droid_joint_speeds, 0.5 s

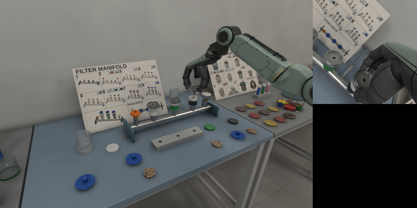R joints 15 9 107 0 -80 0, 615 -124 177, -1 0 -100, 96 -26 -1, 49, tips 20 22 148, 31 89 150, 8 90 150, -13 51 68. Torso joints 773. Camera 293 628 473, 53 -73 -43, -81 -58 0

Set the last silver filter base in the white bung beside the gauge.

[0.05, 0.05, -0.06, 0.05, 0.02, -0.08, 0.71, 0.000, 0.000, 0.000, 0.000, 0.000, 0.000, 0.000, 0.000, 0.000, 0.000, 0.000, 0.000, 0.000]
